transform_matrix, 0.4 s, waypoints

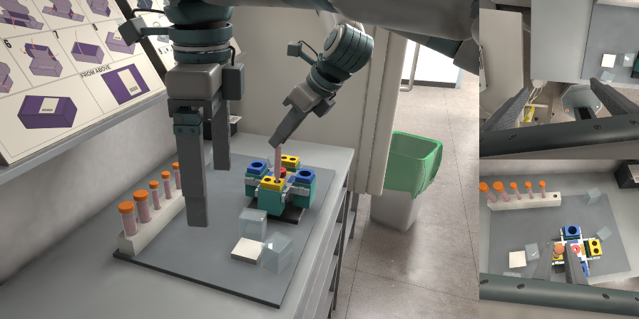R 570 -171 1137, 48 -27 -83, -48 -87 0, 20. L 635 205 1231, 0 0 -100, 0 -100 0, 128. Base. Camera 523 620 1484, 15 -88 -45, -99 -16 -2
right matrix: 0.729 -0.484 0.484 0.570 -0.404 -0.875 -0.267 -0.171 0.553 -0.001 -0.833 1.137; gripper: 0.020
left matrix: 1.000 0.000 -0.002 0.635 0.000 -1.000 0.000 0.205 -0.002 0.000 -1.000 1.231; gripper: 0.128
base: 0.000 0.000 0.000

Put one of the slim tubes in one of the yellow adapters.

right matrix: 0.736 -0.480 0.477 0.570 -0.401 -0.877 -0.264 -0.171 0.545 0.003 -0.838 1.087; gripper: 0.016
left matrix: 1.000 0.000 -0.001 0.635 0.000 -1.000 0.000 0.204 -0.001 0.000 -1.000 1.231
